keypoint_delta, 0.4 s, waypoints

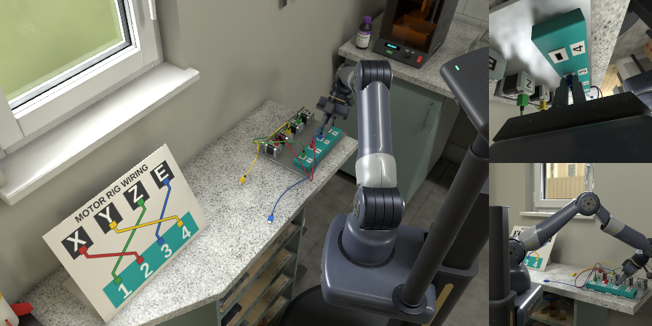R 287 1118 1276, -36 81 -46, 80 1 -60, 11. Base. Camera 1180, 0 71 71, 100 0 0

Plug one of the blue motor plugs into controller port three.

R500501500483500513517500488 B500500500
